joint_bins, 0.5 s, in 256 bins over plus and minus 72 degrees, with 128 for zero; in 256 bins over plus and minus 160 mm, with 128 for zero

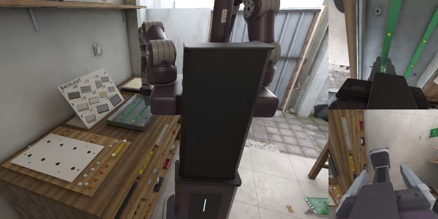R joints -17 19 20 125 0 15 17, 334 -103 267, 0 0 -100, 0 -100 0, 94. L joints 18 67 21 73 0 19 147, 467 324 58, -1 0 -100, 25 97 0, 17. Torso joints 888. Base. Camera -628 131 637, 87 6 -50, 6 -100 -1

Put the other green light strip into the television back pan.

128 128 128 128 128 128 128 255 128 136 128 122 130 126 127 0 128 128 128 128
